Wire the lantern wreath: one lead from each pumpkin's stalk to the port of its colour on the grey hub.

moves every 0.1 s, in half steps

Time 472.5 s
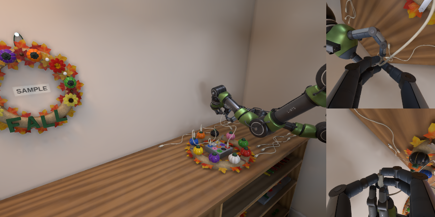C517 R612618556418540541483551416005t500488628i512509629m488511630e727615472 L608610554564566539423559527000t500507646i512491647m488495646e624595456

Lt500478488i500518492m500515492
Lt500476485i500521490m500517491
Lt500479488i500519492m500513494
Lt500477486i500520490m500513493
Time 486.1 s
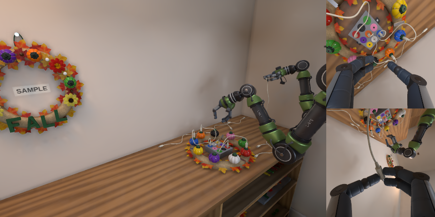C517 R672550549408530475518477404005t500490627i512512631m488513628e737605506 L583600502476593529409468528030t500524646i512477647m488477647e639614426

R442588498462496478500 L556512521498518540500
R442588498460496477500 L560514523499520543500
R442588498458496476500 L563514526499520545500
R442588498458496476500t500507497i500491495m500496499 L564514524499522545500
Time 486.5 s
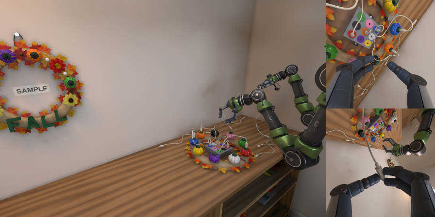C517 R663564549413535466516455412005t500491627i512512631m488513628e732606503 L591602506459585531423449537030t500524646i512477647m488477647e647616418

R442588498458496476500 L565514527499522545500
R442588498460496477500 L566516528499522545500
R442586498459496479500 L566516528498522547500
R442586498459496479500 L566518528498522547500
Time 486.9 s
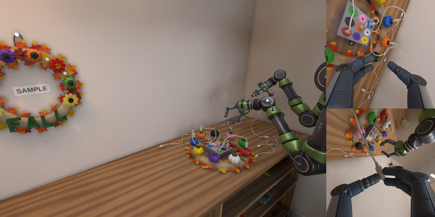C517 R655577548417536457512437423005t500491627i512512631m488513629e728605502 L600604510445575535440434545030t500524646i512477647m488477647e652618409

R444586499457496478500t500508496i500490495m500495498 L566518529498524547500
R444586499458496476500 L565518531500524548500
R444586499458496476500 L565520531500524548500
R444584499460496477500 L564520533499522545500
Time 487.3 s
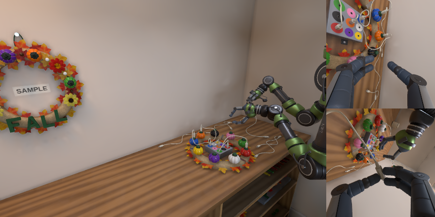C517 R647590548423535447505420441005t500491627i512512631m488513629e724604503 L609606515432560542464422552030t500524646i512477647m488477647e653618402

R444584499460496477500 L564520533499522545500
R444584499460496477500 L565520536499522545500
R447584497460496477500 L566522538498522547500
R447584497459496479500 L565524542498522547500
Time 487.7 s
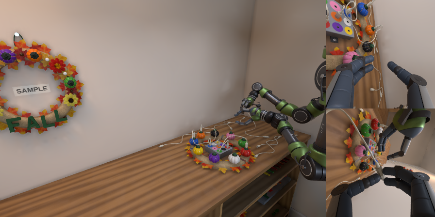C517 R637605548429530436494407463005t500491627i512512631m488513629e719600506 L620610522423540550494417556030t500524646i512477647m488477647e652618400

R447582497461496479500 L563526546499522545500
R449580498461496479500 L561528551499522543500
R452574500464496478500 L556532562498518536500
R458566498467496480500 L545534569498514530500
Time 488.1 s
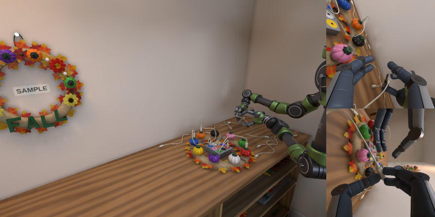C517 R629618548434523428485403483005t500491627i512512631m488513629e712593512 L630614531422523558518420556030t500524646i512477647m488477647e653618403

R471546497478498486500 L532526554499510519500
L517516531
R495510496
hold
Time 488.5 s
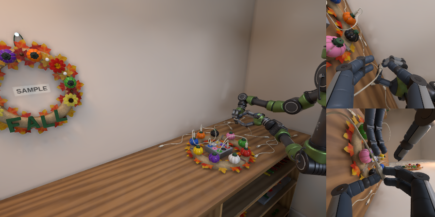C517 R626622548436520426480402490005t500491627i512512631m488513629e708588516 L632617537423518561525421556030t500524646i512477647m488477647e654618408

hold
hold
L504512512504498506500t500496500i500504500m500504500
L509522525510496513500t500493498i500505498m500506498
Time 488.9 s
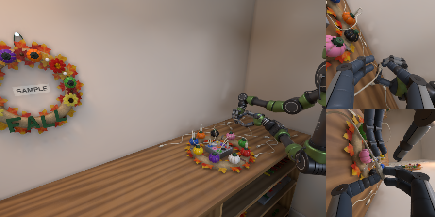C517 R626623548436521426480403490005t500491627i512512631m488513629e708588516 L633618538422517561526421556027t500522645i512479647m488479647e654618409

L516532535514494519500t500497500i500503500m500503500
L519532538515496521500t500493498i500506499m500506499
L515526532511496520500t500486495i500511497m500511497
L508516523509498515500t500501501i500499501m500499501
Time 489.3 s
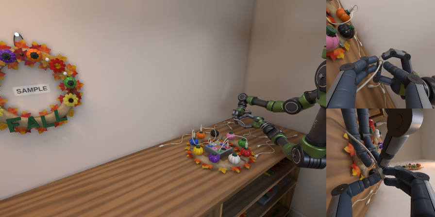C517 R626623548436521426480403490005t500491627i512512631m488513629e708588516 L635622544420504559533421551007t500511642i512487645m488487645e656616418

Li500496501m500496501
Lt500509503
hold
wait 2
L498500499t500496500i500504500m500504500
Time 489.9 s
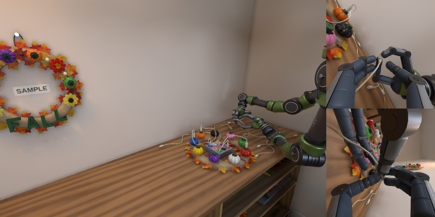C517 R626623548436521426480403490005t500491627i512512631m488513629e708588516 L635623545419501559535421550022t500520645i512481646m488481647e657616421

Lt500495500m500505500
Li500504500
Lt500495500i500505500m500505500
Lt500495500m500505500
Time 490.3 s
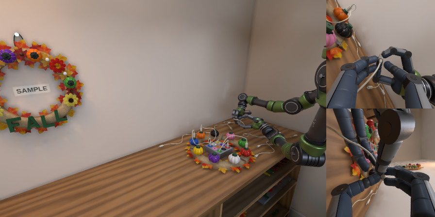C517 R626623548436521426480403490005t500491627i512512631m488513629e708588516 L635623545419501559535421550012t500515645i512486646m488486647e657616421

Lt500495500i500505500m500505500
Lt500495500i500505500m500505500
Lt500495500i500505500m500505500
Lt500495500i500501500m500505500
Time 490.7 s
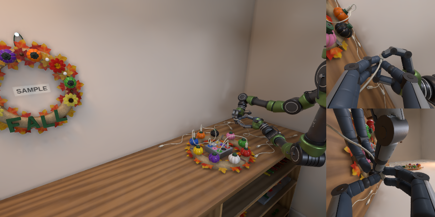C517 R626623548436521426480403490005t500491627i512512631m488513629e708588516 L635623545419501559535421550002t500510645i512490647m488491647e657616421

Rt500508495i500490495m500494497 Lt500499500m500505500
Lt500501500m500505500
Lt500498499i500502499m500501499
Lt500488494i500509496m500507496
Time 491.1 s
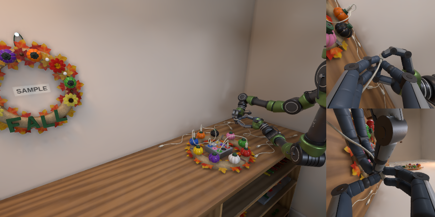C517 R626623548436521426480403490004t500491627i512512631m488513629e708588516 L635623545419501559535421550000t500509646i512490647m488497647e657616421

Lt500479488i500517492m500513492
Lt500474484i500522489m500518489
hold
L502498496499500502500m500515492
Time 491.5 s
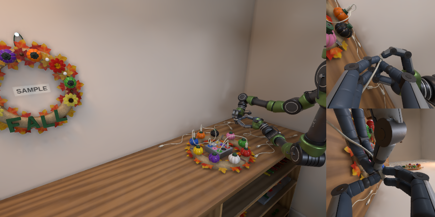C517 R626623548436521426480403490004t500491627i512512631m488513629e708588516 L635623545419501559535421550000t500505644i512490646m488500644e657616421

hold
Rt500506496i500493496m500496498
Rt500502499i500497499m500498499
Rt500499500i500501500m500501500 L501500498
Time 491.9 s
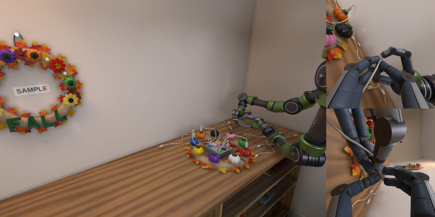C517 R626623548436521426480402490006t500490628i512512632m488513629e708588516 L635623545419501559536421550000t500504644i512490647m488501644e657616421

Rt500498500i500502500m500502500
Rt500497499i500503499m500504500
Rt500496499i500504499m500505500 L501498498
Rt500492501i500506499m500505501
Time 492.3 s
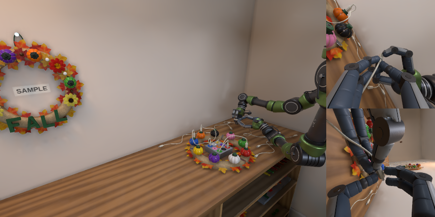C517 R626623548436521426480403490013t500486627i512516631m488517629e708588516 L635623545419501559536421550000t500504644i512490647m488501644e657616421

Ri500504500m500502502
Rt500495502
Ri500501500m500500501
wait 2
R504498502
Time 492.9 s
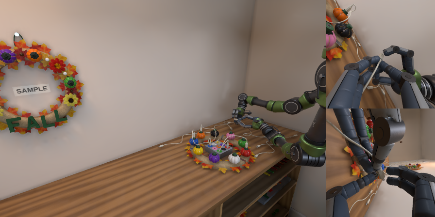C517 R626623548436521426480403490022t500480629i512519631m488519631e708588516 L635623545419501559536421550000t500504644i512490647m488501644e657616421

R516494520
R531490539503498499500 L500496496499498497500
R537490541512494498500 L496488490496496488500
R536494532521488496500 L489480480494492478500
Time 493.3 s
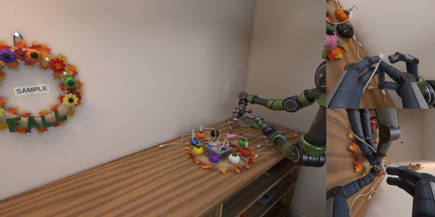C517 R630622553437523426480403487022t500480629i512519631m488519631e708585519 L634622544419504558533420551000t500504644i512490647m488501644e657616420

R530496517529482493500 L481470473490488468500
R524498506534480492500 L474464468488486462500
R518500499536478491500 L467460469487486458500
R513502495536478491500 L465462470486486455500
